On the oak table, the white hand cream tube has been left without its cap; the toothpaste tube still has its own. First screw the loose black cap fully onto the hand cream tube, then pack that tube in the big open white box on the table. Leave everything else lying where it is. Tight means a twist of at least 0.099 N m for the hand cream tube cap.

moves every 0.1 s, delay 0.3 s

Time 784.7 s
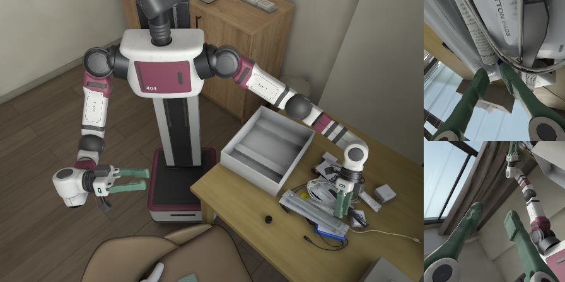C552 R454679358600495502500536593036e393709409 L606734357489581442573546550019e572682432

L500501500
L500500500500500500481
hold
hold
hold
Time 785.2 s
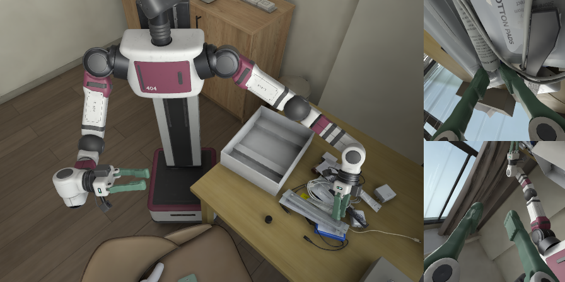C552 R454679358600495502500536593036e393709409 L605736356489581442573546550019e572684432

hold
hold
hold
hold
hold
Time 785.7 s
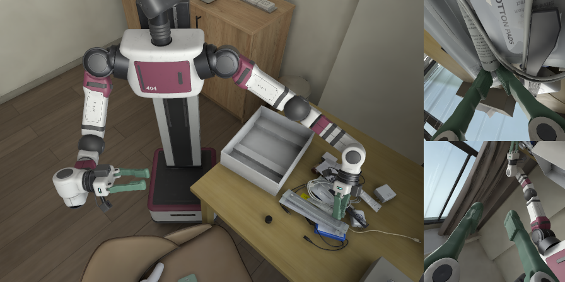C552 R454679358600495502500536593036e393709409 L605736356489581442573546550008e572684432

hold
hold
hold
L499497498499498501500
L497493497498496502500
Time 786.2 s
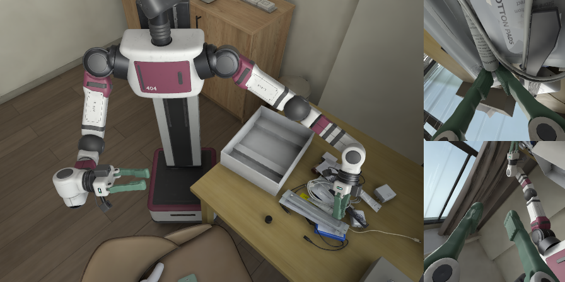C552 R454679358600495502500536593036e393709409 L605736356489581442573546550006e572684432

L495489495497494503500
L493486494495493504500
L491482496496494504500
R500500500 L487477497498495504500
R503501499504500501500 L476469497501496505500
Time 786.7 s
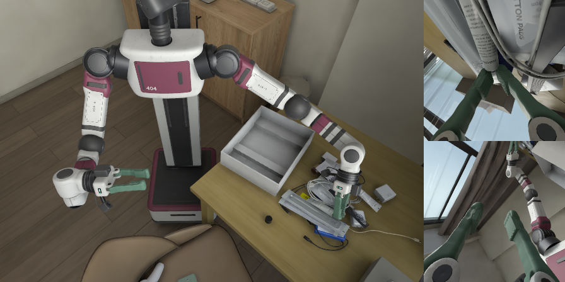C552 R454679358600495502500536593036e393709409 L604733355490579439569549553006e573684434

R508503497510500503500 L463464497503496507500
R517507494521501506500 L450469496506493510500
R525510491531502509500 L441477493509490514500
R532512488539504511500 L440486491511489515500
R536514486544506512500 L442494490511488515500
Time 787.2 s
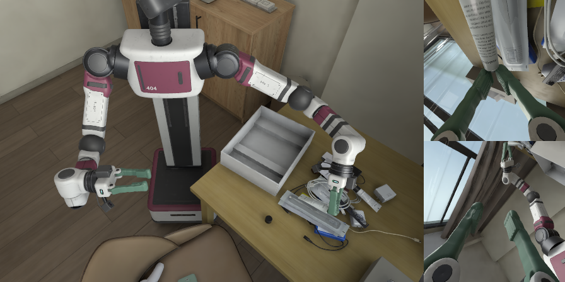C552 R456680357600497502499529596036e394709409 L593719352490577437559556559006e577681442

R537515485546509512500 L442497490512487515500
R537515486545511512500 L442497490512487515500
R536514486545513512500 L443496490512487514500
R535514486544515511500 L443496491512487513500
R533513487539516510500 L445496491512487512500
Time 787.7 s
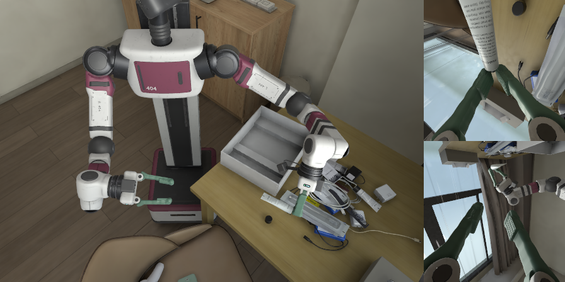C552 R474687351598518499509458590036e406704403 L561712347482584449528554579006e572683433

R528511490533515509500 L450497492512488510500
R519507493523511506500 L463498494509491507500
R511504496513507504500 L477498497506495505500
R505502498505504502500 L489499499503498503500
L497499500
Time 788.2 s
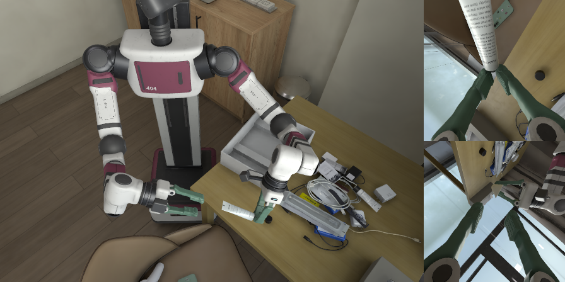C552 R492694344592539496539413531036e419695397 L531711342473589463496538593006e557689414

R499500500500500500500
hold
hold
R505502502501503499500
R511506503502506499500
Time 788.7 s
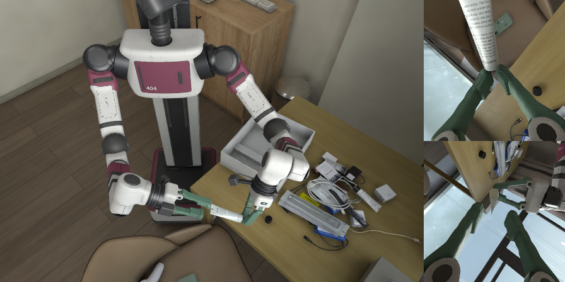C552 R495695343590543495543412518036e421693396 L525710341470589466490532594006e553689410

R518509503503507499500
R522511501503506499500
R524512499502504499500
R524511497
R519509497
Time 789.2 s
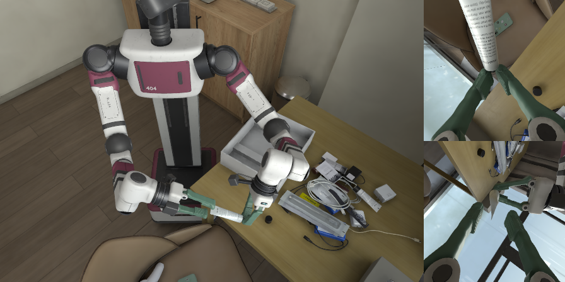C552 R500698344590542490543411512036e424695399 L525710341470589466490532594006e553689410

R514507498
R507503499
hold
hold
R499500500500500500473
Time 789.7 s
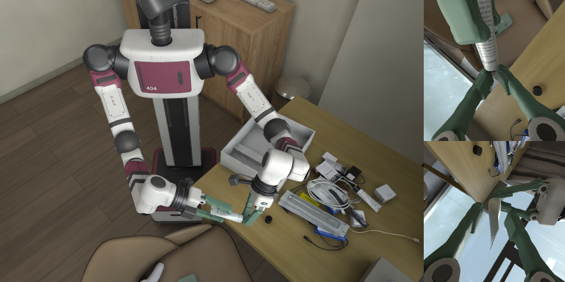C552 R511703343590542488543410509036e431693399 L525710341470589466490532594006e553689411

R500500500
hold
hold
hold
hold
hold
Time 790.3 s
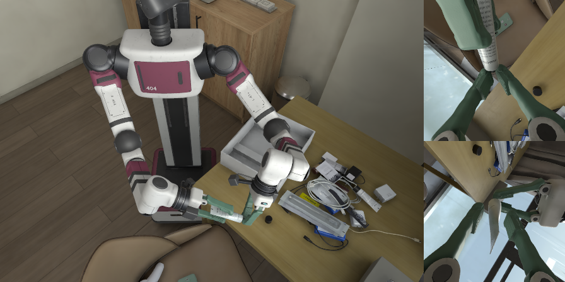C552 R512704343590542488543410509035e431692399 L525710341470589466490532594006e553689411

hold
R500500501499500500493
hold
hold
hold
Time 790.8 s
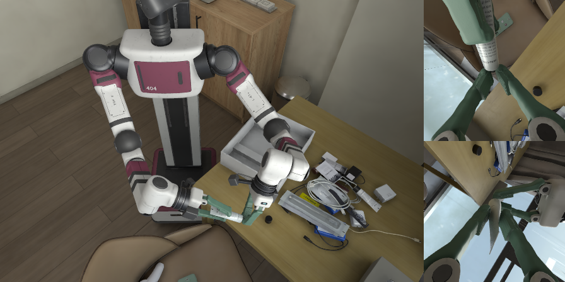C552 R512704343590542487543410509015e431692399 L525710341470589466490532594006e553689411

hold
hold
L500500500500499500534
R499499500500500500504
hold
hold
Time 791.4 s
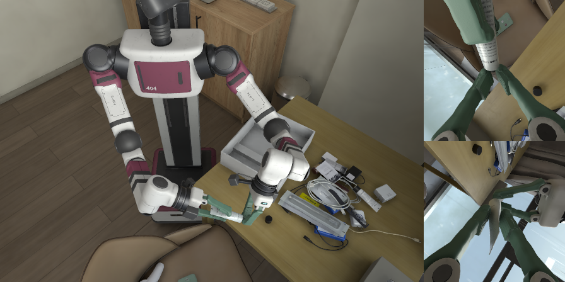C552 R512704343590542487543410509014e431693400 L525710341470589466490532594006e553689411

R500500500
hold
hold
hold
hold
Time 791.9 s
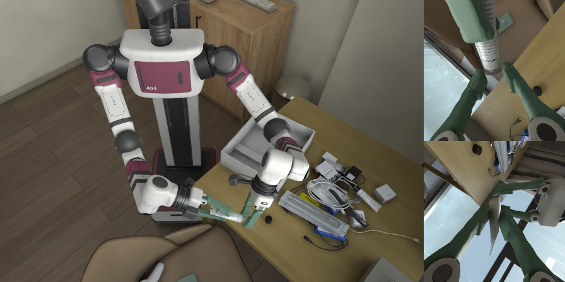C552 R512704343590542487543410509014e431693400 L525710341471589466490532594031e553690411

hold
R497498501
R491495502
R484493503500499500500 L502501502501498500500
R479490503499498500500 L505504504504494500500
R480490504493496499500 L511511507508487500500
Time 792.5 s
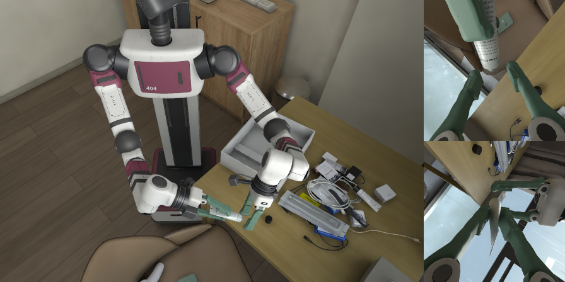C552 R511703343590542487543410509014e431693400 L525710341471589466490532594040e553690411

R486492505486492497500 L520519512513477501500
R490492505477488495500 L527526517517468501500
R491492505467484493500 L532531521518461499500
R490491506461483492500 L532530520517460497500
R489491507459484491500 L529527519515463496500
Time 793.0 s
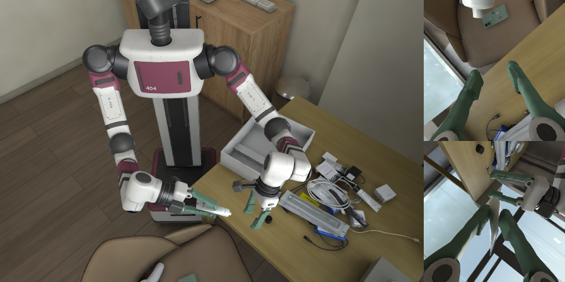C552 R501698345592537489539412527014e425697401 L531717345478594473464518592040e554690412

R489490507457486489500 L523522515511471496500
R489491507456487488500 L515514510507481497500
R489491507455490488500 L508507505503490499500
R489490507455493487500 L502502502501497499500
R489490507455495486500
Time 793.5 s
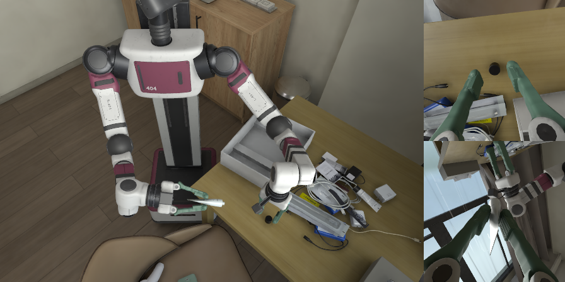C552 R496693348599514497509454588014e421702403 L546731355494599491415500553040e556693417

R488490507455496485500 L499499500500500500500
R488490507456499485500
R489491507456502484500
R490491507459503484500
R491492506464504485500
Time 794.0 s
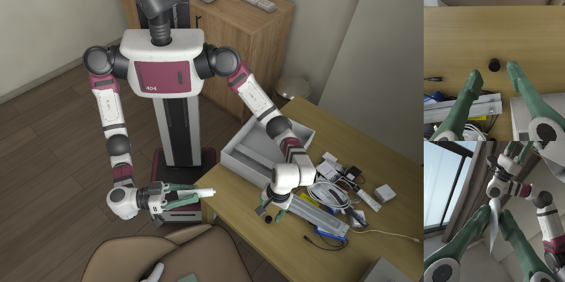C552 R489688352599489507497536593014e419704405 L548732356496600492412500548040e557693417

R493494504473504488500
R495496503482503492500
R498497502491502496500 L500500500
R499499501497501499500
R500500500499500500500
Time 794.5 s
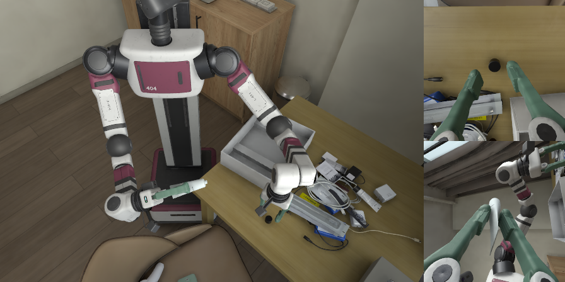C552 R484684355594469514519583553014e420704405 L548732356496600492412500548040e557693417

R500500500
hold
L500502500
L500506500
L500512500
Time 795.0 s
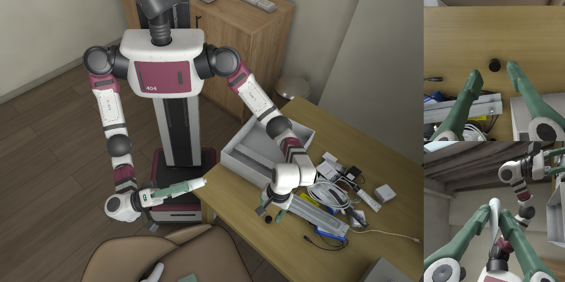C552 R484684355594468515521585548014e420704405 L548732356496600492412500548040e557693417

L500517500
L500518501
L500516500
L500513500
L500509500
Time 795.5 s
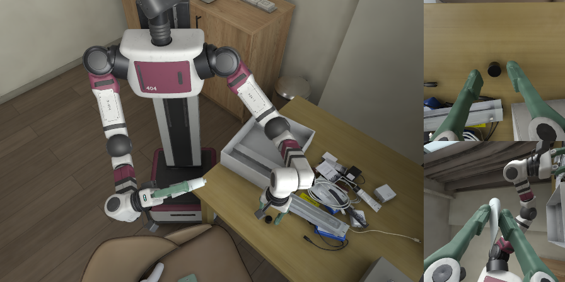C552 R484684355594468515521585548014e420704405 L548738356496600493412500548040e555695418

L500504500
L500501500
hold
L500500501500500500472
hold
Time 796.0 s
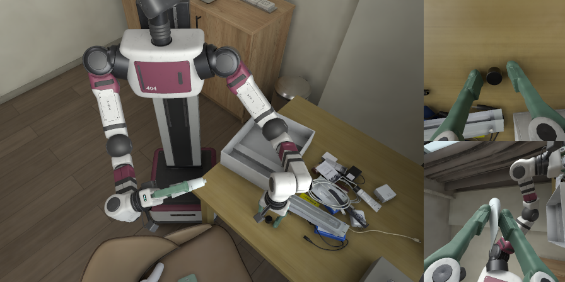C552 R484684355594468515521585548014e420704405 L548744356496600493412500548040e554698419

hold
hold
hold
hold
hold
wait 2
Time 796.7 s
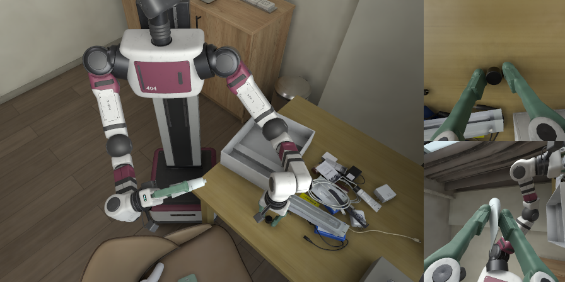C552 R484684355594468515521585548014e420704405 L548744356496600493412500548024e554698419

hold
hold
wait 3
L499494500
L499487500
L498478500499501501500
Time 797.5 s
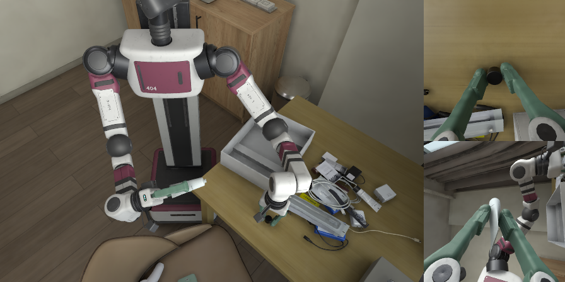C552 R484684355594468515521585548014e420704405 L548744356496600493412500548022e554698419

L495472501499501504500
L489469501499502510500
L482467501498503515500
L476465501496504519500
L472463502495505523500
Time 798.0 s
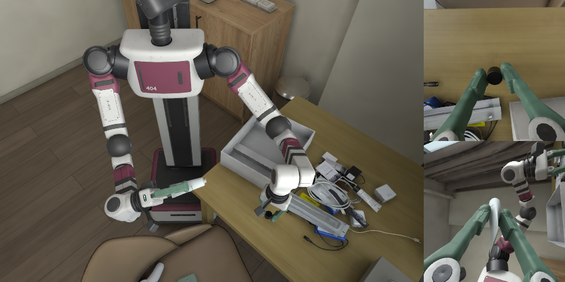C552 R484684355594468515521585548014e420704405 L546733356491599491413497549022e556695418

L470462502494505525500
L470461502494504525500
L470460502494504525500
L470460502493505525500
L470460503493505525500
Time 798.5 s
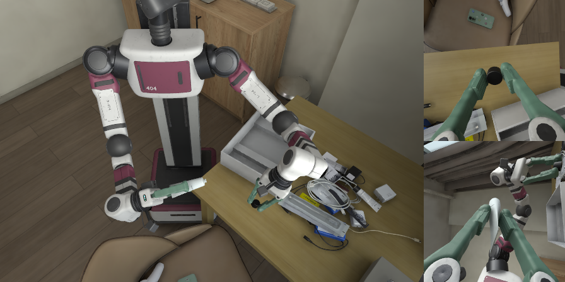C552 R484684355594468515521585548014e420704405 L532713357453587484424469558022e561689419

L471460503493504525500
L471460502493503525500
L471462502493503524500
L472468501493503521500
L474475500494502517500
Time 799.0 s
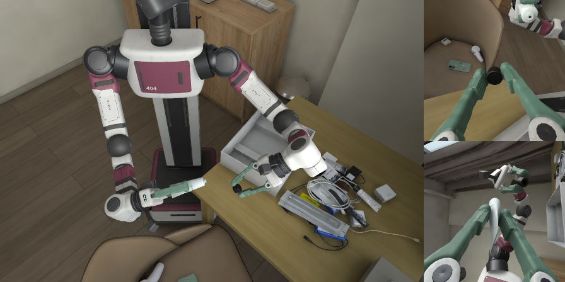C552 R484684355594468515521585548014e420704405 L516690358419555480449448568022e562689420

L481485500497501511500
L488494500498500506500
hold
L499500500
hold
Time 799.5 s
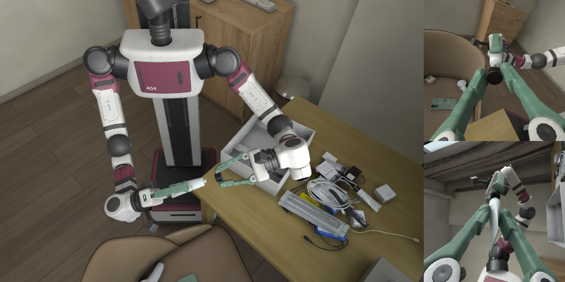C552 R484684355594468515521585548014e420704405 L503677358406526480468443575022e558694419

hold
L497501500
L494502499
L492503499500499501500
L491503499
L491503499
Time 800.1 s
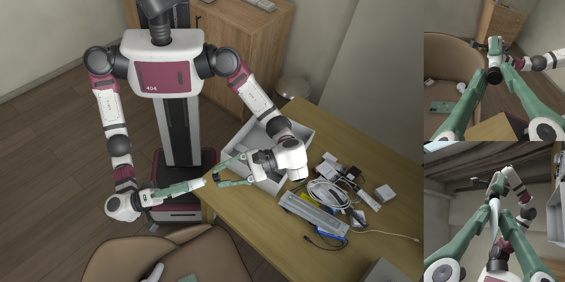C552 R484684355594468515521585548014e420704405 L502677358405525479468443576022e557695419

L492503499
L493502499
L494502499
L495501500
L497501500
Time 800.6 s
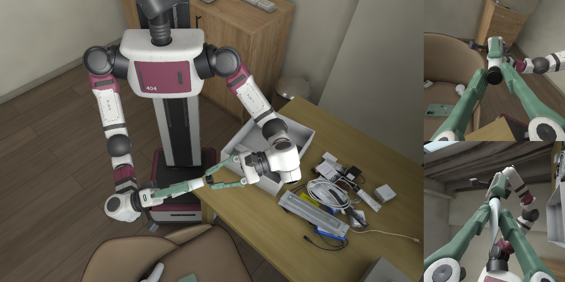C552 R484684355594468515521585548014e420704405 L497679357405524478468442575022e554698419

L498500500
hold
hold
R501499501503499500500 L499500500497500500500
R501499501507498501500 L499500500493502499500
R501499500516495503500 L499500500484505497500
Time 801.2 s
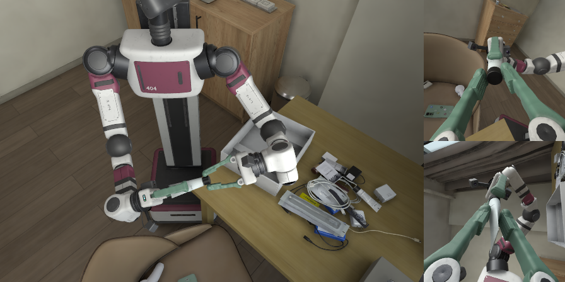C552 R483684355594468515521585548014e420704405 L495679357405524478468442575022e552699418

R501499500526491504500 L499500500474507495500
R501499500536488506500 L499501501463510493500
R501499501543486507500 L499501501456513491500
R501499501547485508500 L499501501453513490500
R501499501548484508500 L499501500452513490500
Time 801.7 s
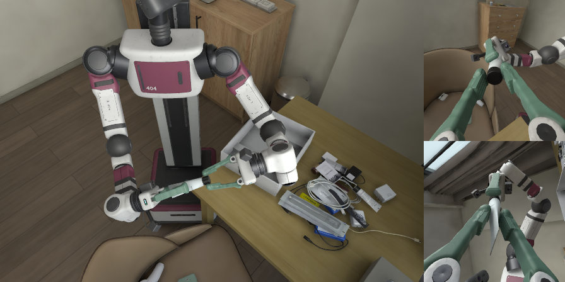C552 R483684355594468515511567573014e420704405 L495679357405523479473470592022e552699418

R501499500548484507500 L499501500451514491500
R501499500548485507500 L499500500451514491500
R501499501548484508500 L499500500451514490500
R501500501547484508500 L499501500451514490500
R501500501548484508500 L499501500451514491500
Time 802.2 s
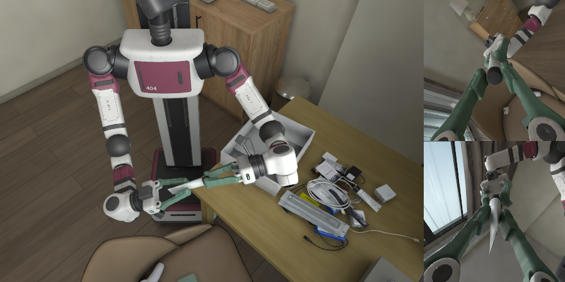C552 R483684355594470515480484597014e419704405 L495680358404524484500557582022e551698417

R501500501548484508500 L499501500451514491500
R501499501548484508500 L499501499451514491500
R501499501548484508500 L499501499451514491500
R501500501548484508500 L499501499452514491500
R501500501548484508500 L499501499452514490500
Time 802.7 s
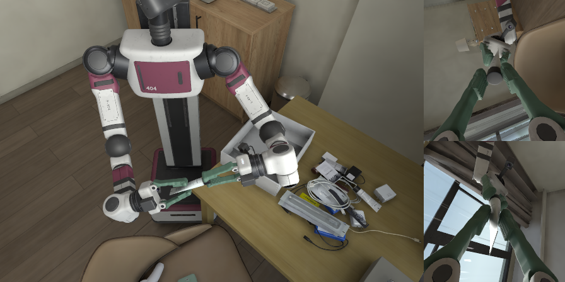C552 R483684355594471516467414538014e419704404 L495680358405528485528596502022e551697415

R501499501548484508500 L499501499451514490500
R501499501548484508500 L500501499451514491500
R501499501548484508500 L500501499451514491500
R501499501548484508500 L500501499451513490500
R501499501548484508500 L500501498451513490500
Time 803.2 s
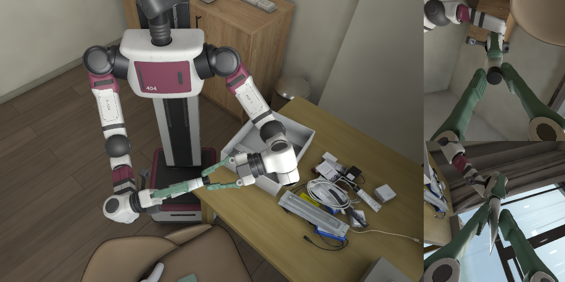C552 R483684355594470518481413454014e419703403 L495680357406531484532559426022e551697415

R501499501547485507500 L499500498452513490500
R500499501546485507500 L499500499453513491500
R501499501545485507500 L499500499455513491500
R501500501538487506500 L500500499462511492500
R501500501530490505500 L500500499469509494500
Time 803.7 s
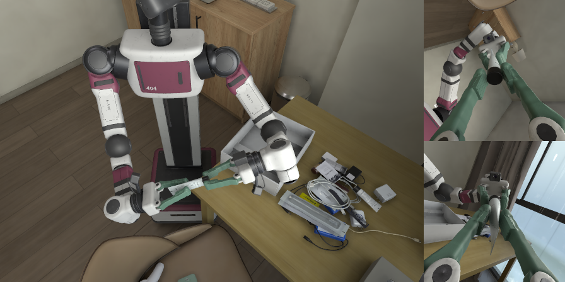C552 R483684355593469518516492402014e420703403 L495680357407531480507462408022e552697416

R500500500523492504500 L499500499476506496500
R500499500517494503500 L499499499483504497500
R501499501513496502500 L499499500487504497500
R501500501510497502500 L499500500491503498500
R501500500506498501500 L499500500494502499500
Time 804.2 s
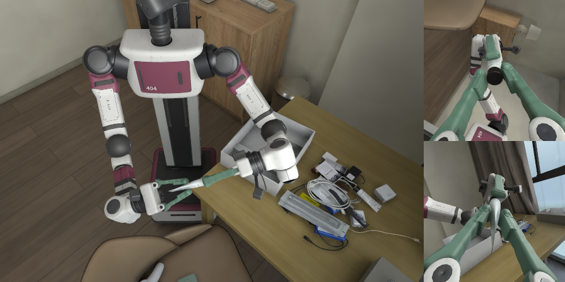C552 R483684355593468518532550420014e420703404 L495680357407529477487417446023e553698418

hold
hold
R500500501501500500500 L499500501499500500500
hold
hold
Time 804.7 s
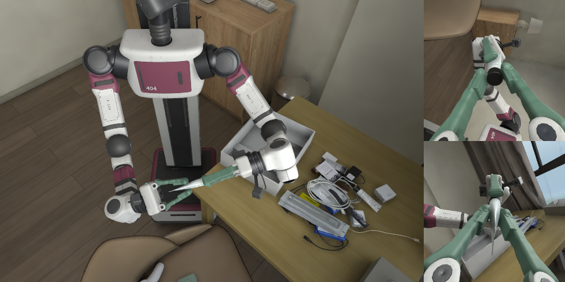C552 R484684355593468517534560427014e420703404 L495680356407529477483411457022e553698418

R501500500 L500500500500500500514
hold
hold
hold
hold
hold
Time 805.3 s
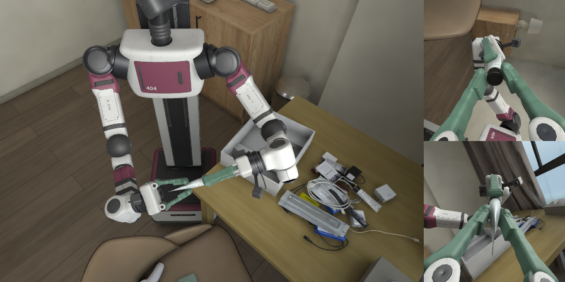C552 R484684355593467517534560428014e420703404 L495680357407529477483411457023e553698418

hold
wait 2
R499501500500500501500 L499501500500498500500
R499503501501502503500 L499504500501495499500
R498507502503505506500 L499509499502489497500
R497510503504507508500 L499514499504482496500
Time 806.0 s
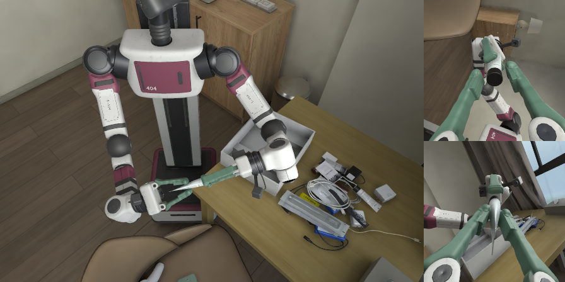C552 R484684355593468517534560428014e420703404 L495680357407529476483411457036e553698418

R497512503505509510500 L498518499506479494500
R497514503505510512500 L498519499507478491500
R497514503505509511500 L498518498507480490500
R498512503505508509500 L499516498507483490500
R499508502503505506500 L500511498505488493500
